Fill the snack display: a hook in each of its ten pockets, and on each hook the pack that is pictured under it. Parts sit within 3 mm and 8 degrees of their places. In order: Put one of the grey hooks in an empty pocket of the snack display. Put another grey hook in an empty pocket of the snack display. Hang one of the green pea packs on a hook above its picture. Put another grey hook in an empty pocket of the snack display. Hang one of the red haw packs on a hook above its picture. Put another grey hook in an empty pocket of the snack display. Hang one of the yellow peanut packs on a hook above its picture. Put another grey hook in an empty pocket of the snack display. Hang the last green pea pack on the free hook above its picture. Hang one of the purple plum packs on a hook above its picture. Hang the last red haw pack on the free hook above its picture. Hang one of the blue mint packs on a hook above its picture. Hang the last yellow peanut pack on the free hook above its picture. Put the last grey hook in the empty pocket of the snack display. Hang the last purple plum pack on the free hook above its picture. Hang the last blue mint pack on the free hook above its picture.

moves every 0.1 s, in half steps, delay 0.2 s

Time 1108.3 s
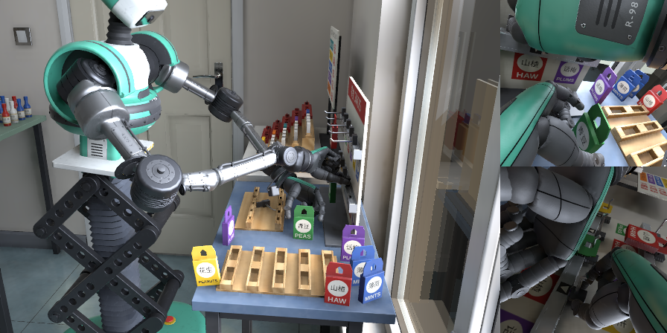C519 R564608537591541491509502600006t515532624i515562625m506545562r490543556l478542551e451584469 L536629525486547413401500516047t515496625i515411626m506456574r490460566l479461560e479579638

L498504490
hold
hold
hold
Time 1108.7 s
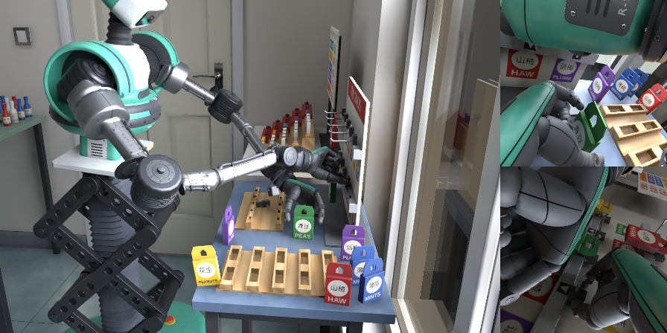C519 R564608537591541491509503600006t515532624i515562625m506545562r490543556l478542551e451584469 L536629523487547413401500515047t515496625i515411626m506456574r490460566l479461560e478580636

Rt501506498i501494498 Lt500496500i500503500
Rt500501500i500500501 Lt500491500i500509500
Rt500499500i500501500 Lt500490500i500510500
Rt500498500i500501500 Lt500491500i500510500
Rt500498500i500502499 Lt500492500i500505500
Rt500497500i500503500 L500500500t500502499i500501499
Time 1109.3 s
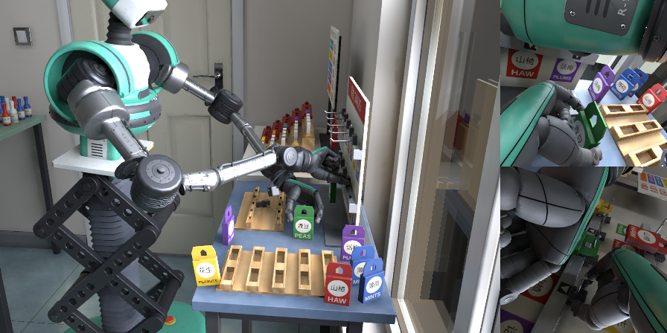C519 R564608537591541491509503600009t514530624i515564625m506545562r490543556l478542551e451584469 L536629523486547413401500515033t515486625i515421626m506456574r490460566l479461560e478580637

Rt500497500i500504500 Lt500497499i500507499m500500499r500500499l500500499
Rt501496500m500499505r500498503l500499501 L500500500t501492499i501512498m501500497r500500497l501500497
Ri500502500m500499506r500498506l501498505 Lt501487499i501514498
Rt501497500m500500506r500498506l500499504 Lt501486498i501512498m500500497r500500497l501500497
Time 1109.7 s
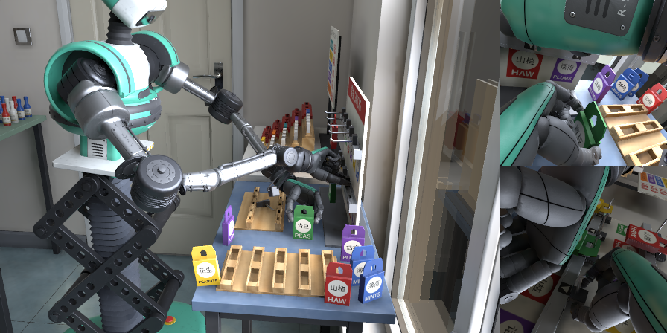C519 R564608537591541491509503600015t514527624i515568625m506545564r490542557l478542551e451584469 L536629523487547413401500515032t515487624i515424625m506456573r490460565l479461559e478580636

R490494500i500501500m500501504r500500503l500499503 Lt501484498i502515498m500500497r500500497l501500497
R474486502500502502500m500501503r500500502l501498503 Lm500500497r500500497
R453476501502504510500t500499501m500500502r500500502 Li501515498m500500497r500500497l500500498
R433464502506506523500m500500502r500500502l501499502 Lm500500497r500500497l500500498
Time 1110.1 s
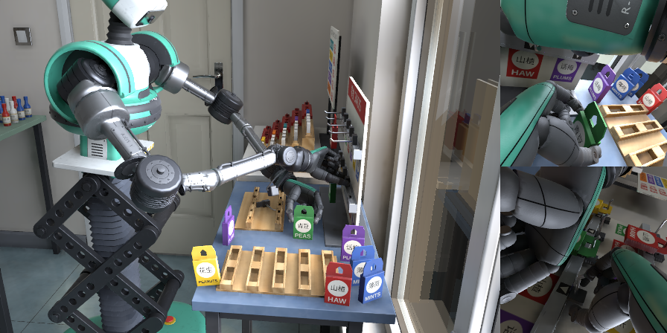C519 R562607537590542490509503600018t515524624i515570625m506545570r490540562l478539556e449585469 L536630523486547413401500515031t515485624i516424626m506456569r490460561l480461555e478580636

R429454487511508534500r500500502l500500502 L488496501
R438452464513510544500m500500502r500500502 L468494504500498500500m500500497r500499498l500499498
R445462444514510548500l500501501 L448482515498490500500e471520542
R445476437516510550500m500499501l500501501 L432464533498474500500e452528563
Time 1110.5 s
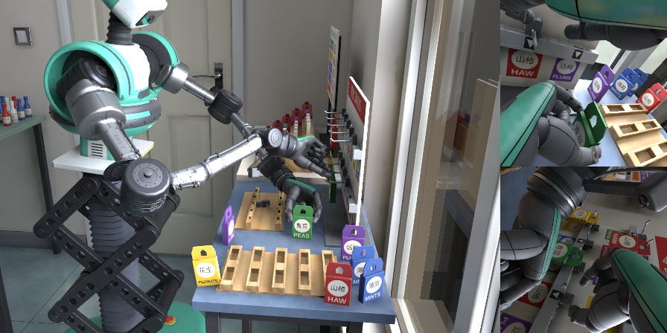C519 R548600534579560489515499599019t515523625i515570625m506545572r490540565l479538559e445583462 L534629523487547413401500515031t515486624i515424626m506456565r491460558l479461553e477580638

R439490445516510550500m500499501 L440440556498462499500i502515497m500499498r499499499l500499499
R430498459514510550500 L462424573498454499500
R423506472513508552500m500500501 L491418580498450500500
R422512476513506552500 L507420581498448500500t500485498r500498499l500499499e475494539
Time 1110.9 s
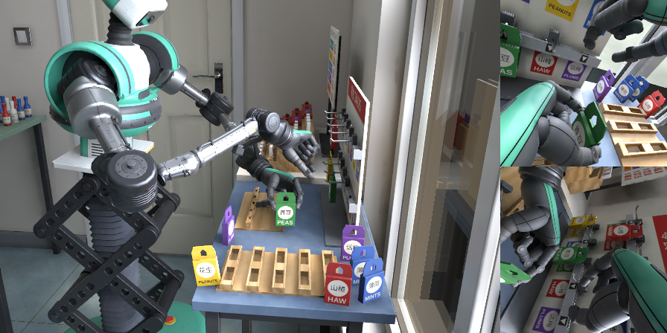C519 R533598523551586493524494597018t515523625i515570625m507544574r490540566l479539560e441576454 L523617536511547412401501488031t515486624i515425625m506455563r490459557l478459551e467585652

R424514477513504552500 L517424578498446500500e486490526
R423518480513504554500 L521428577498446500500e493494514
R423520482513504554500 L521430577500444500500e499498504
R421522482511502553500 L522434579500444500500
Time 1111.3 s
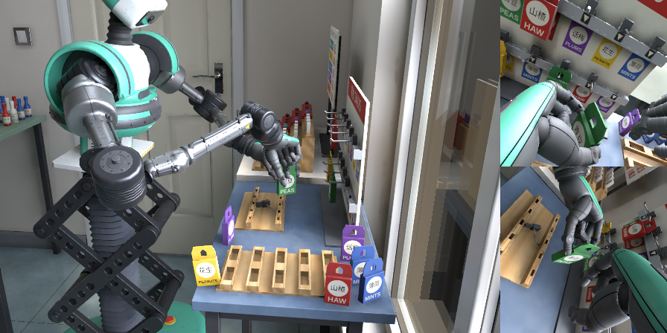C519 R518601520522598499528494596018t515523625i515570625m507544574r490540566l479539560e436574450 L527604550538547420410500457031t515486624i515425625m506455563r490457556l478458551e463583658

R421526482511498553500 L524436581500444500500
R420534483511496553500 L526444582498444500500
R424544484510496549500 L529448584500444500500e515500486
R435556485509496545500 L530454589500444500500e519494485
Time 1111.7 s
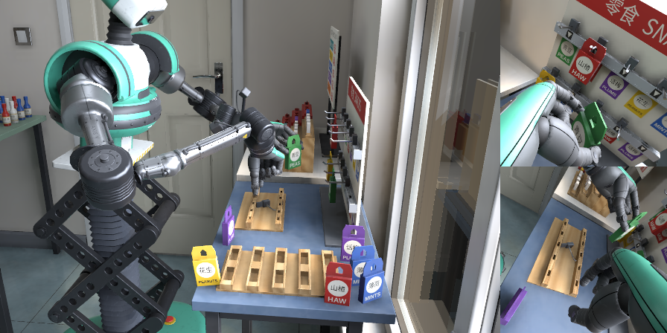C519 R499608516483598508530497595018t515523625i515570625m507544574r490540566l479539560e432573447 L533590569568547443436500423031t514486624i515425625m506455562r490457556l478458550e464584657

R452560491507496537500 L533456593500446500500
R476554496504496526500 L538460596500446500500e503512481
R494538499501498512500 L549464591500450500500e496530466
L559474582500454500500e497538453
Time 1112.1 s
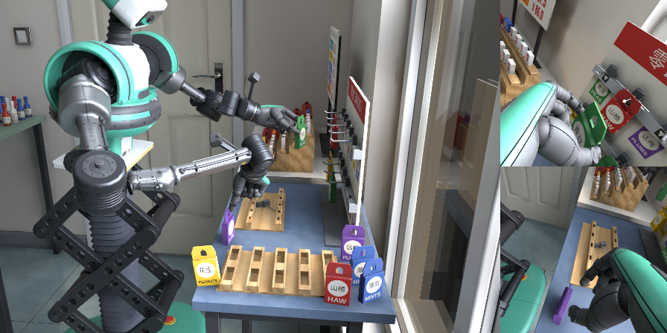C519 R490618515462592511528500596018t515523625i515570625m507544574r490540566l479539560e430576448 L539582587582547467463500407031t514486624i515425625m506455562r490457556l478458550e466584655

L564486558500464500500e509524454
L558496527500476500500
L543502506
L520504499502496500500
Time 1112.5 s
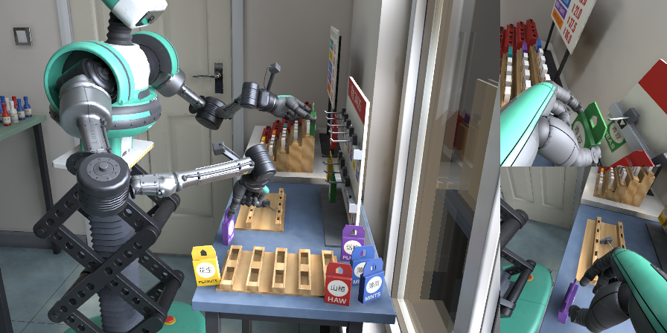C519 R490620515460591511528500596018t515523625i515570625m507544574r490540566l479539560e430577449 L551579600587547488487500401031t514486624i515425625m506455562r490457556l478458550e467588647

R498500500 L506500499
hold
hold
Rt500497500i500503500 L504504499500498500500
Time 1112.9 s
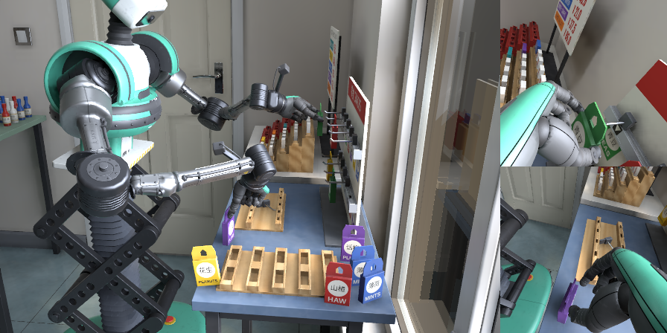C519 R490620515461591511528500596018t515523625i515570625m507544574r490540566l479539560e430577449 L553579600588547490489500401031t514486624i515425625m506455562r490457556l478458550e468588645

Rt500492500i500509500 L510508500500496502500
Rt500487500i500514500 L514506499500496502500
Rt500484500i500516500 L516502500
L518502498
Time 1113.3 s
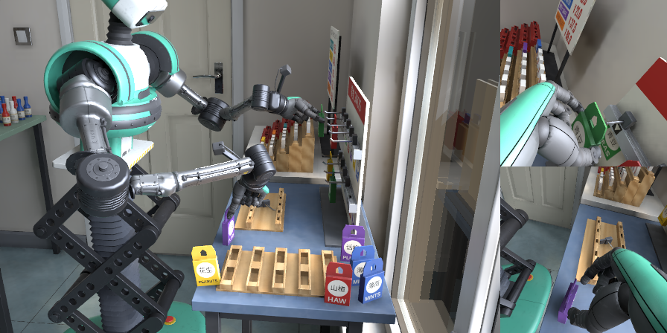C519 R490620515461591511528500596030t515516625i515578625m507544574r490540566l479539560e430577449 L555580600587548492491501400031t514486624i515425625m506455562r490457556l478458550e469588643

R500500500 L520506497
R496510501 L520506497
R492522502 L518504500
R491526504500500498500 L518502500
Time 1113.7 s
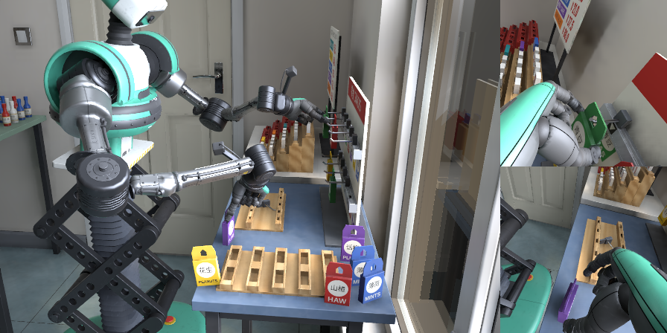C519 R489621515461591511528500596047t515505625i515589625m507544574r490540566l479539560e430577449 L559581599587548493491501400031t514486624i515425625m506455562r490457556l478458550e470588641

R491524504 L516502498t502485498
R488522503 L514502497
R490520502 L510504498
R494512501 L506506499
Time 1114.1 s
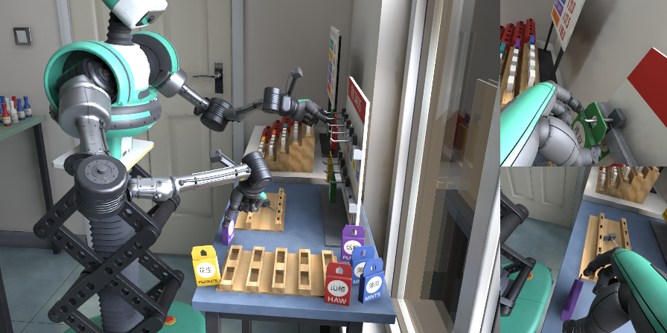C519 R487626515461592511528500596047t515504625i515589625m507544574r490540566l479539560e428578449 L563582599587548493491500400031t515486624i515425625m506455562r490457556l478458550e471588640

L502506501e501496504
hold
L499500502
hold
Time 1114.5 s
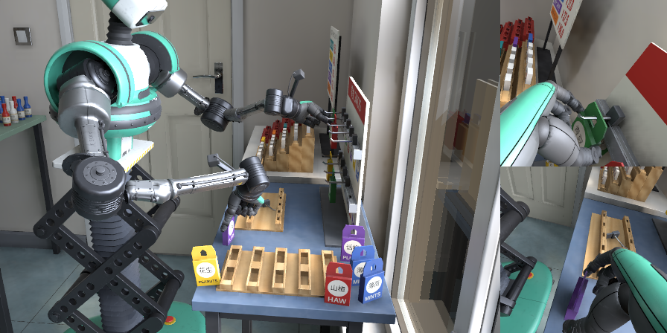C519 R487628516461592511528500596047t515504625i515589625m507544574r490540566l479539560e428579449 L563583599587548493491500400031t515486624i515425625m506455562r490457556l478458550e471587640

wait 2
Rt500504500i500494500 Lt500492499i500507499
Rt500510500i500488500 Lt500501500i500501500
Rt500510500i500487500 Li500499500
Rt500510500i500494500 Lt500501500i500498500
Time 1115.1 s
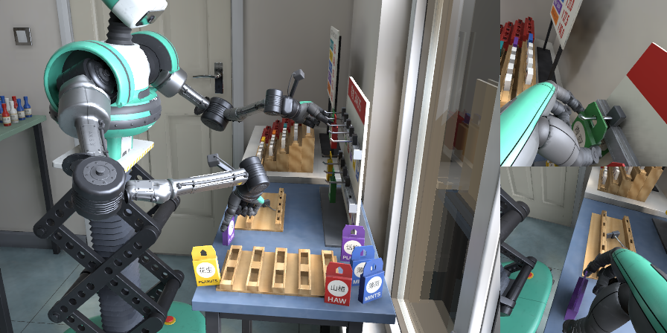C519 R487628516461592511528500596043t515506625i515586625m507544574r490540566l479539560e428579449 L563583599587548492491500400032t515486624i515424625m506455562r490457556l478458550e471587640

Rt500508500i500495500 Lt500501500i500498500
Rt500501500 Lt500502500i500498500
Rt501505499i501489499m500500497r500500497l500500498 Lt500505500i500494500m500501504r500500503l500501503
Rt501511498i502484497l501500497 Lt500503500m500501506r500501504
